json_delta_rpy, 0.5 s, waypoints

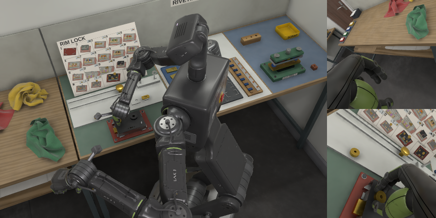R 399 15 872, 1 1 -100, 62 -78 0, 17, tips 16 33 124, 24 62 126, 6 67 125, -10 41 57, -22 42 51. L 300 485 1100, 0 -1 -100, -100 0 0, 36, tips 15 -21 125, 24 -72 126, 6 -72 126, -10 -40 66, -22 -39 60. Base. Camera -233 861 2169, 27 -59 -76, -92 -39 -2

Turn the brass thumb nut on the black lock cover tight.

{"right": {"position": {"x": -0.9, "y": -2.9, "z": 2.9}, "rotation": {"roll": -0.4, "pitch": 0.2, "yaw": 16.4}, "grip": 0.36, "thumb": {"thumb_x": -0.5, "thumb_y": -11.4, "thumb_z": 0.3}, "index": {"index_x": -0.7, "index_y": 10.8, "index_z": -0.8}, "middle": {"middle_x": 0.0, "middle_y": 3.6, "middle_z": 0.0}, "ring": {"ring_x": 0.1, "ring_y": 0.0, "ring_z": 5.3}, "little": {"little_x": -0.1, "little_y": -1.1, "little_z": 3.9}}, "left": {"position": {"x": -0.2, "y": -0.1, "z": 0.2}, "index": {"index_x": 0.0, "index_y": -0.1, "index_z": 0.0}, "middle": {"middle_x": 0.0, "middle_y": 0.1, "middle_z": 0.0}, "ring": {"ring_x": 0.0, "ring_y": 0.0, "ring_z": -0.5}, "little": {"little_x": 0.2, "little_y": 0.0, "little_z": -0.3}}, "base": {"forward": -0.1, "left": -0.1, "turn_left": 0.0}}
